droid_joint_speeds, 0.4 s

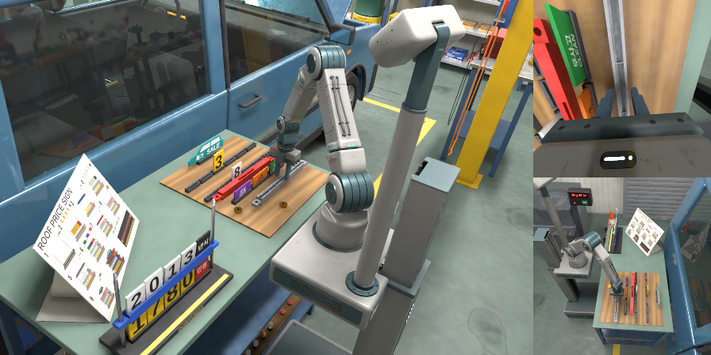R joints 39 39 2 115 -2 26 -125, 417 -279 899, 0 0 -100, -100 1 0, 32. Torso joints 599. Base. Camera -256 1067 1905, 40 -72 -56, -84 -53 9

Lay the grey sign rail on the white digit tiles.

[0.00, 0.11, 0.00, -0.02, -0.01, -0.09, 0.01, 0.71, 0.000, 0.000, 0.000, 0.000]
